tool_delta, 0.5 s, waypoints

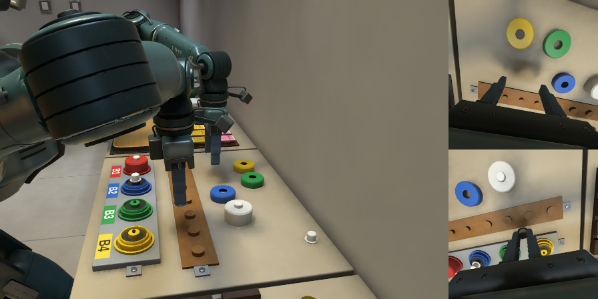R -74 314 572, 4 100 1, 21 0 -98, 15. L -23 329 805, -1 100 -1, 22 -1 -98, 69. Base. Camera 391, 1 37 93, 100 -2 0

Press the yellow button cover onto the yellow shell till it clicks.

R418537505500499500495 L586474520500501501500
